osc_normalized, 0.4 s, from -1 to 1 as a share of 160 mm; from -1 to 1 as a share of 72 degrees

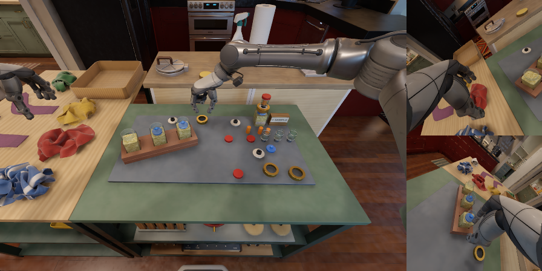R 661 3 199, 1 0 -100, 4 100 1, 17, tips 15 27 135, 16 74 135, 7 47 80, -11 43 71. L 545 481 306, 0 0 -100, -100 -10 0, 78, tips 11 -4 134, 25 -97 136, 7 -98 135, -11 -98 131. Base. Head 0 46. Camera 136 2 600, 69 0 -72, 0 -100 0

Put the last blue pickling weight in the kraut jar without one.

[-0.080, -0.553, -0.118, 0.001, 0.001, 0.111, 0.68, 0.000, 0.000, 0.000, 0.000, 0.000, 0.000, 0.000, 0.000, 0.000, 0.000, 0.000, 0.000, 0.000, 0.002, -0.001, 0.000, 0.000, 0.000, -0.50, 0.000, 0.000, 0.000, 0.000, 0.000, 0.000, 0.000, 0.000, 0.000, 0.000, 0.000, 0.000, 0.000, 0.000, 0.000, 0.000, 0.000]
